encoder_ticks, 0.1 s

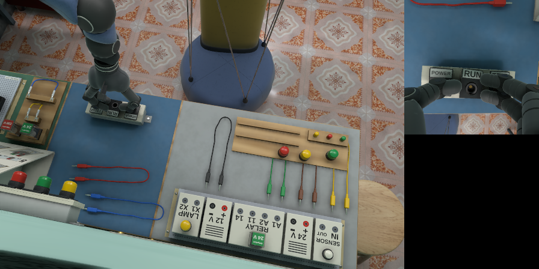R joints 123 53 -128 132 -73 -7 -102, 618 -350 59, 21 -13 -97, -9 -99 11, 29, tips 0 -28 158, 15 23 159, -15 26 160. Torso joints 573. Base. Camera 1008 -26 949, -34 -5 -94, -9 100 -2
3450,2656,586,3552,1216,1967,889,29,0,-28,158,15,23,159,-15,26,160,573,0,0,2048

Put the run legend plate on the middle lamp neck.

3462,2654,580,3554,1216,1974,890,24,0,-25,157,15,23,159,-15,21,159,572,0,0,2048
